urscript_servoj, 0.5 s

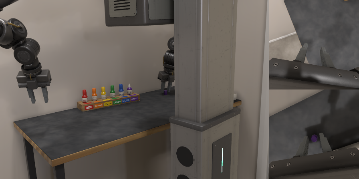R joints 62 56 -115 79 -24 -19 126, 499 -510 27, 33 -10 -94, -28 -96 0, 32. L joints 53 55 -80 116 -55 -32 95, 450 274 148, 29 -24 -93, -63 -78 0, 38. Torso joints 871. Base. Camera -593 719 425, 72 -65 -23, -68 -74 -4
servoj([1.0883, 0.9761, -2.0000, 1.3779, -0.4265, -0.3329, 2.2049]) # right
rq_move(180) # right
servoj([0.9194, 0.9620, -1.3879, 2.0231, -0.9605, -0.5531, 1.6552]) # left
rq_move(167) # left
set_torso([0.871])
set_base([0.000, 0.000, 0.0000])

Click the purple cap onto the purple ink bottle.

servoj([1.0678, 0.9587, -1.9965, 1.3460, -0.4100, -0.3240, 2.1988]) # right
set_base([0.000, 0.000, 0.0001])
